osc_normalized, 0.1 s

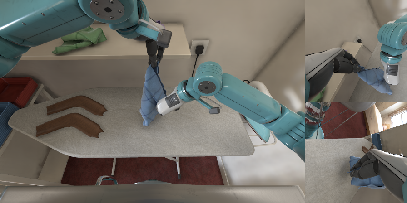R 394 -53 1008, 43 0 -90, -36 92 -18, 0, tips 14 39 125, 21 50 125, 5 49 127. L 417 -2 1210, 1 0 -100, -90 45 0, 0, tips 18 -51 124, 21 -65 125, 4 -54 125. Base. Head 0 54. Camera 110 0 1456, 58 0 -81, 0 -100 0

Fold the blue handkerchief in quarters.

[-0.026, -0.045, 0.029, -0.005, 0.026, 0.012, 1.00, 0.000, 0.000, 0.000, 0.000, 0.000, 0.000, 0.000, 0.000, 0.000, -0.010, 0.020, -0.022, 0.001, -0.001, -0.113, 1.00, 0.000, 0.000, 0.000, 0.000, 0.000, 0.000, 0.000, 0.000, 0.000, 0.000, 0.000, 0.000, 0.000, 0.000]
